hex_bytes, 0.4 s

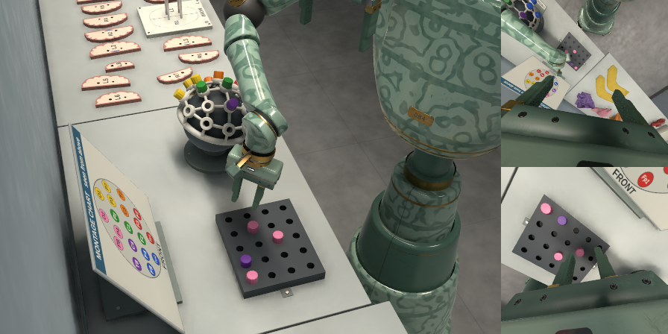R 11 1009 962, -17 98 -7, -92 -13 38, 37. L 150 547 910, 0 100 0, 74 0 -67, 110. Base. Camera 1959, 1 69 73, 100 -2 0

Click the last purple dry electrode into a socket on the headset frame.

AB5656A9A97B95385AA8C800800800800800800000800800800
